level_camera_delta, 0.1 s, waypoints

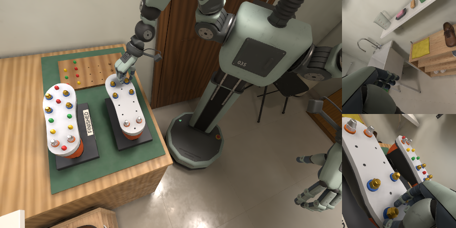R -99 545 485, 1 100 0, -76 1 -65, 15, tips 12 20 104, 13 59 105, 5 37 62, -8 34 56. L 350 357 76, 0 100 0, 38 0 92, 81, tips 13 10 103, 18 -89 104, 3 -89 105, -11 -90 102. Base. Camera 737, 13 84 52, 99 -15 0

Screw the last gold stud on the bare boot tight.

R498500500499427500501t500500500i500500500m500500500r500500500 L500500500500500500500 B500500500
